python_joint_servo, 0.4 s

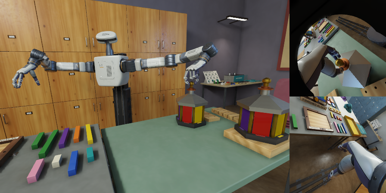R joints 94 57 -80 104 69 -77 47, 601 -270 283, 0 0 -100, 100 0 0, 96, tips 15 -12 123, 21 106 124, 4 106 125, -13 107 122, -28 104 102. L joints 72 99 -63 47 123 -108 -99, 260 731 264, 0 0 -100, -56 83 -1, 37, tips 15 -21 124, 24 -73 126, 6 -74 126, -10 -42 60, -22 -41 54. Torso joints 649. Base. Camera 1164 759 368, -91 -35 -21, -35 94 -4
right.servo_j([1.646, 1.000, -1.403, 1.808, 1.197, -1.339, 0.826])
right.gripper.move(0.096)
right.move_thumb(0.015, -0.012, 0.123)
right.move_index(0.021, 0.106, 0.124)
right.move_middle(0.004, 0.106, 0.125)
right.move_ring(-0.013, 0.107, 0.122)
right.move_little(-0.028, 0.104, 0.102)
left.servo_j([1.262, 1.735, -1.094, 0.813, 2.139, -1.892, -1.736])
left.gripper.move(0.037)
left.move_thumb(0.015, -0.021, 0.124)
left.move_index(0.024, -0.073, 0.126)
left.move_middle(0.006, -0.074, 0.126)
left.move_ring(-0.010, -0.042, 0.060)
left.move_little(-0.022, -0.041, 0.054)
torso.move(0.649)
base.move(0.000, 0.000, 0.000)

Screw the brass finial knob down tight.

right.servo_j([1.646, 1.001, -1.403, 1.808, 1.197, -1.338, 0.826])
left.servo_j([1.278, 1.989, -1.251, 1.187, 2.248, -1.400, -1.176])
left.gripper.move(0.036)
left.move_middle(0.006, -0.073, 0.125)
left.move_ring(-0.010, -0.040, 0.065)
left.move_little(-0.021, -0.039, 0.059)
